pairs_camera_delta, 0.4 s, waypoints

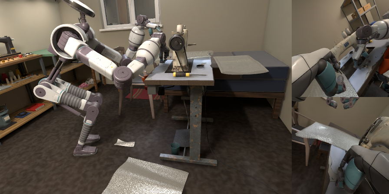R 154 -290 1586, 6 88 48, 55 -43 72, 8, tips 25 38 133, 27 76 136, 8 55 81. L 106 -517 1687, 34 93 15, -69 13 72, 14, tips 24 -34 133, 26 -82 135, 8 -55 93. Base. Camera 1132, -8 -92 -39

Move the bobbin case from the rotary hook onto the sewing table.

R: position x=+1 y=+10 z=+4 grip=-8 thumb thumb_x=+0 thumb_y=+3 thumb_z=-1 index index_x=+1 index_y=-3 index_z=-2 middle middle_x=+0 middle_y=+0 middle_z=+0 | L: grip=-1 thumb thumb_x=+0 thumb_y=+0 thumb_z=+1 index index_x=+0 index_y=+0 index_z=+0 middle middle_x=+0 middle_y=+0 middle_z=+0 | base forward=+0 left=+0 turn_left=+0.0
